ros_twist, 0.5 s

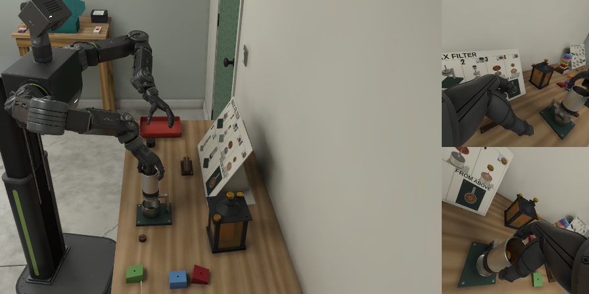R 480 -218 198, -3 0 -100, 96 -27 -3, 64, tips 12 1 105, 20 77 106, 5 78 106, -8 33 53, -18 33 47. L 460 30 252, 0 -71 -70, -100 -1 0, 72, tips 13 3 105, 18 -81 106, 3 -82 106, -11 -82 102, -24 -82 89. Base. Camera 762 -1342 1096, -3 83 -56, 99 9 7

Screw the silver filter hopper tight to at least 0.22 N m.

right_twist: {linear: {x: -0.001, y: -0.003, z: -0.002}, angular: {x: 0.01, y: 0.01, z: 1.90}}
right_gripper: {position: 0.064}
right_thumb: {thumb_x: 0.000, thumb_y: 0.000, thumb_z: 0.000}
right_index: {index_x: 0.000, index_y: 0.000, index_z: 0.000}
right_middle: {middle_x: 0.000, middle_y: 0.000, middle_z: 0.000}
right_ring: {ring_x: 0.000, ring_y: 0.000, ring_z: 0.000}
right_little: {little_x: 0.000, little_y: 0.000, little_z: 0.000}
left_twist: {linear: {x: 0.000, y: -0.001, z: 0.000}, angular: {x: 0.00, y: 0.00, z: 0.00}}
left_gripper: {position: 0.072}
left_thumb: {thumb_x: 0.000, thumb_y: 0.000, thumb_z: 0.000}
left_index: {index_x: 0.000, index_y: 0.000, index_z: 0.000}
left_middle: {middle_x: 0.000, middle_y: 0.000, middle_z: 0.000}
left_ring: {ring_x: 0.000, ring_y: 0.000, ring_z: 0.000}
left_little: {little_x: 0.000, little_y: 0.000, little_z: 0.000}
cmd_vel: {linear: {x: 0.000, y: 0.000}, angular: {z: 0.000}}
